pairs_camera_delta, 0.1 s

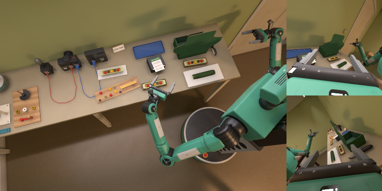R 754 -419 1417, -99 16 4, -10 -75 66, 110. L 139 -92 1239, 50 -80 33, 85 39 -34, 110. Base. Camera 1461, -2 -31 -95

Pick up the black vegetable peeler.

R: position x=-1 y=+0 z=+0 rotation rx=+0.1 ry=+0.0 rz=+0.0 | L: position x=-1 y=+0 z=+1 rotation rx=+0.1 ry=+0.0 rz=+0.0 | base forward=+4 left=-16 turn_left=+1.3
